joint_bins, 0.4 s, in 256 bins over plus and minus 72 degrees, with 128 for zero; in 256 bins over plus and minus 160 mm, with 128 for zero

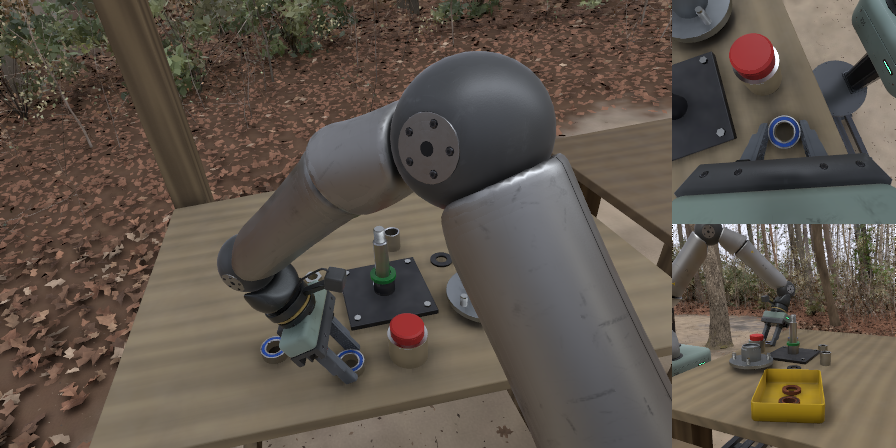R joints -19 30 21 105 -29 75 -22, 423 183 16, -12 -48 -87, -97 24 0, 44. Torso joints 403. Base. Camera -8 187 539, 84 -3 -54, -12 -98 -13

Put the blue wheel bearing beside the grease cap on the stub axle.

128 126 128 127 129 130 127 61 128 128 128 128
